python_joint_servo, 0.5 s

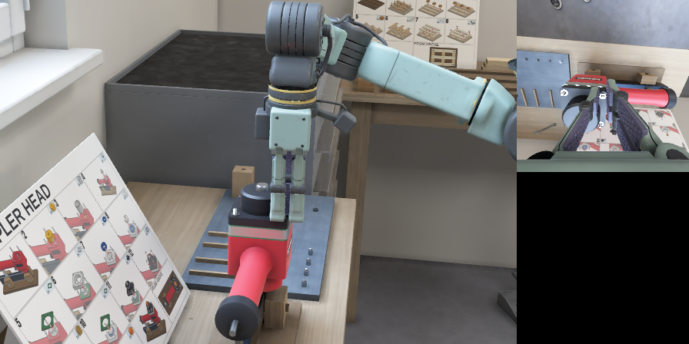R joints 28 106 -74 97 -72 103 -95, 676 196 200, 0 0 -100, 19 98 0, 11. Torso joints 601. Base. Camera 843 1219 628, -11 -93 -34, -99 11 3
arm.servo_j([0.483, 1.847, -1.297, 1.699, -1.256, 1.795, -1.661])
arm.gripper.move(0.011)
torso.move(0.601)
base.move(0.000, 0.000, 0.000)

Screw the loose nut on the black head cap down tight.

arm.servo_j([0.484, 1.883, -1.330, 1.689, -1.227, 1.762, -1.304])
arm.gripper.move(0.000)
